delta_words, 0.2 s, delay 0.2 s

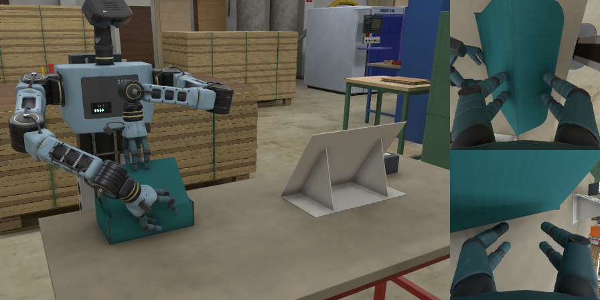R -174 516 1098, 51 71 49, 70 -67 24, 49, tips 18 -33 131, 19 33 131, -19 33 131, -19 -33 131. L -270 404 1233, 4 100 -9, -47 10 88, 55, tips 18 36 131, 19 -35 131, -19 -36 131, -19 35 131. Base. Camera 1388, 0 28 96, 100 0 0

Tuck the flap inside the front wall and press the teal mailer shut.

R left 1 away 5 open 1t501500500i500500500m500500500 L left 2 down 13 away 7 tipnear 10 tipright 5 close 1t501500500i500501500r500501500 B500500500
